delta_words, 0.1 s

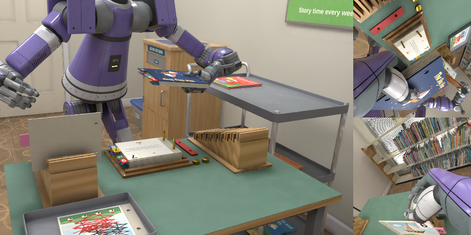R -350 237 874, 78 49 40, 41 10 -91, 22, tips 15 28 124, 21 65 125, 4 66 125, -13 66 122. L 44 270 1278, -83 -28 -49, 24 -96 14, 12, tips 15 -35 124, 21 -62 125, 4 -62 125, -13 -60 122. Base. Camera 538, 1 31 95, 100 -4 0

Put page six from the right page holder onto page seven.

R left 35 down 29 near 11 ccw 2 tipright 7 close 1t500500500i501500500m500499500 L left 1 up 1 tipaway 0 close 12t499473488i499516494m500507498r501504499 B500500500
